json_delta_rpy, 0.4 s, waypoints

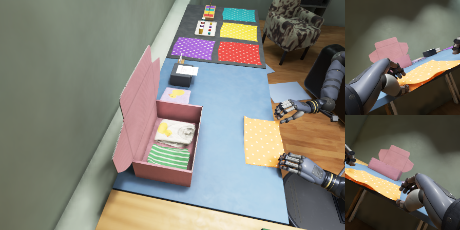R 444 -112 827, 69 35 -64, 66 7 75, 24, tips 15 27 124, 21 67 125, 4 66 125, -13 67 122, -27 69 110. L 459 117 825, 63 -47 -62, -67 7 -74, 26, tips 15 -25 125, 21 -67 125, 4 -66 125, -13 -67 121, -28 -69 109. Base. Camera 812 648 1588, 14 -66 -73, -98 -19 -1

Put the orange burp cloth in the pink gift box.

{"right": {"position": {"x": -31.2, "y": -5.6, "z": 5.6}, "rotation": {"roll": -0.1, "pitch": 0.5, "yaw": 0.0}, "thumb": {"thumb_x": 0.2, "thumb_y": -1.1, "thumb_z": 0.9}, "index": {"index_x": -0.1, "index_y": 0.8, "index_z": 0.3}, "middle": {"middle_x": -0.3, "middle_y": 0.5, "middle_z": 0.1}, "ring": {"ring_x": 0.0, "ring_y": 0.5, "ring_z": 0.3}, "little": {"little_x": 0.0, "little_y": 0.2, "little_z": 0.0}}, "left": {"position": {"x": -40.8, "y": 7.2, "z": 5.8}, "rotation": {"roll": -0.5, "pitch": -0.1, "yaw": 0.0}, "grip": 0.25, "thumb": {"thumb_x": 0.2, "thumb_y": -2.2, "thumb_z": -0.3}, "index": {"index_x": 0.7, "index_y": 0.0, "index_z": -0.2}, "middle": {"middle_x": 0.0, "middle_y": 0.1, "middle_z": 0.0}, "ring": {"ring_x": 0.0, "ring_y": -0.1, "ring_z": 0.0}, "little": {"little_x": 0.0, "little_y": -0.2, "little_z": 0.0}}, "base": {"forward": -0.2, "left": 0.0, "turn_left": 0.0}}
